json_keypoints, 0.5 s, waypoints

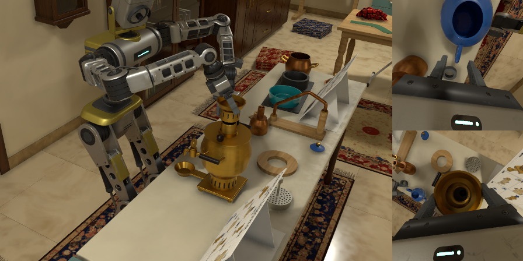R 558 -108 369, 38 32 -87, 65 -76 0, 99. L 378 258 94, -1 1 -100, -100 -2 1, 48. Base. Camera 1059 -1326 1056, -39 76 -52, 87 49 5
{"right": {"points": [512.7, -147.1, 473.5, 519.0, -62.8, 369.4, 596.7, -153.5, 369.2]}, "left": {"points": [378.7, 257.7, 214.1, 344.0, 257.6, 94.3, 411.9, 259.1, 93.9]}, "base": [0.0, 0.0, 0.000]}

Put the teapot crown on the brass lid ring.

{"right": {"points": [514.1, -148.4, 428.9, 522.8, -67.8, 324.9, 593.9, -151.0, 324.0]}, "left": {"points": [378.8, 257.6, 214.0, 344.1, 257.5, 94.2, 412.0, 259.0, 93.8]}, "base": [-0.1, 0.0, 0.000]}
